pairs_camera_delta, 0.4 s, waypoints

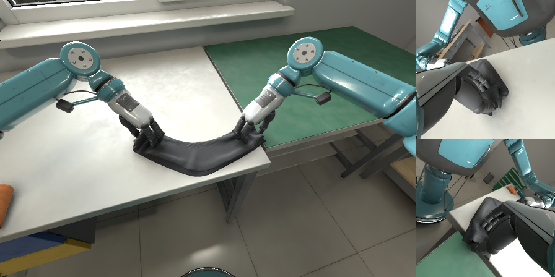R 116 -6 483, -7 65 76, -87 34 -37, 41, tips 14 8 124, 21 64 125, 4 65 126. L -165 4 475, 8 64 76, -91 -28 32, 32, tips 15 -17 124, 21 -65 126, 4 -63 126. Base. Head 0 52. Camera 1194, 0 -62 -79

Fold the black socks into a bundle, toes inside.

R: position x=-4 y=+4 z=+1 rotation rx=-0.4 ry=-0.3 rz=+0.2 grip=-28 thumb thumb_x=+1 thumb_y=+12 thumb_z=+0 index index_x=+0 index_y=-9 index_z=+0 middle middle_x=+0 middle_y=-9 middle_z=+0 | L: position x=+3 y=+3 z=+1 rotation rx=+0.0 ry=-0.1 rz=+0.2 grip=-16 thumb thumb_x=+0 thumb_y=-8 thumb_z=+0 index index_x=+0 index_y=+8 index_z=+0 middle middle_x=+0 middle_y=+8 middle_z=+0 | base forward=+0 left=+1 turn_left=+0.0
